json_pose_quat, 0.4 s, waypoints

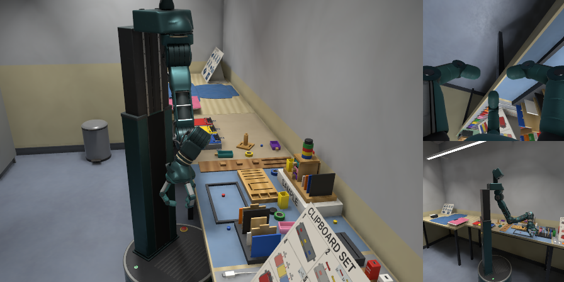R 377 -332 891, 18 -13 -97, 77 63 6, 45, tips 0 -31 136, 26 15 136, -27 16 136. Base. Camera 1031 -1084 1569, -53 75 -40, 81 58 1
{"arm": {"position": [0.377, -0.332, 0.891], "rotation": [0.110, 0.429, 0.896, -0.018], "gripper": 0.045, "thumb": [0.000, -0.031, 0.136], "index": [0.026, 0.015, 0.136], "middle": [-0.027, 0.016, 0.136]}, "base": [0.000, 0.000, 0.000]}

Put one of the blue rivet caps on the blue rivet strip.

{"arm": {"position": [0.509, -0.268, 0.838], "rotation": [0.046, 0.426, 0.900, 0.079], "index": [0.026, 0.016, 0.136], "middle": [-0.027, 0.015, 0.136]}, "base": [0.000, 0.000, 0.001]}
